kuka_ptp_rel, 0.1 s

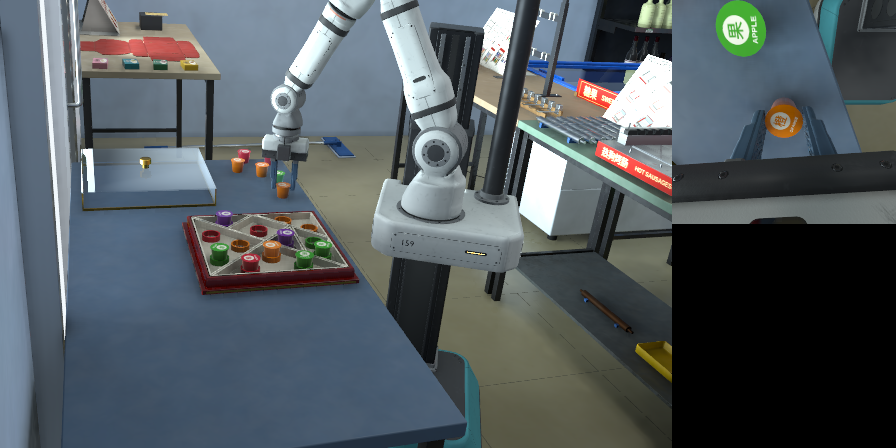R joints 99 20 132 0 28 76, 2 -375 815, 0 1 -100, -9 100 1, 37. Torso joints 415. Base. Camera 1694 -29 1478, -91 -11 -40, -16 98 9

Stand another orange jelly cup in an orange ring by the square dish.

PTP_REL {A1 0.00, A2 -0.20, A3 -0.03, A4 0.00, A5 0.23, A6 -0.01}
GRIP(30.8)
